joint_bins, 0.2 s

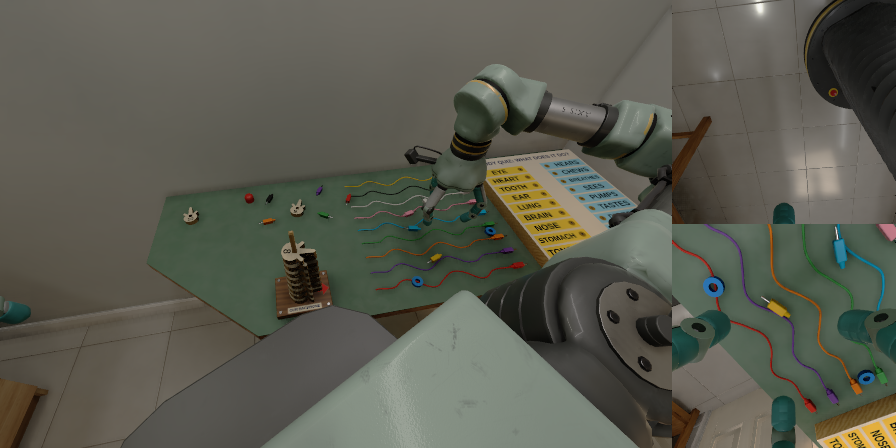R joints 104 95 -101 128 -127 116 -99, 285 -458 165, -2 0 -100, 6 -100 0, 75, tips 0 -46 146, 40 23 146, -40 23 147. L joints 125 54 -94 125 -101 120 -58, 348 240 340, 0 0 -100, 0 -100 0, 142, tips 0 82 147, 71 -41 147, -71 -41 147. Torso joints 327. Base. Head -34 50. Camera 87 -44 597, 53 -36 -77, -56 -83 0

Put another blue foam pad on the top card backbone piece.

115 143 125 109 127 108 76 135 128 128 128 128 128 128 128 128 128 128 128 128 128 128 128 128 255 128 128 128 128 128 128 128 128 128 128 128 128 128 128 128
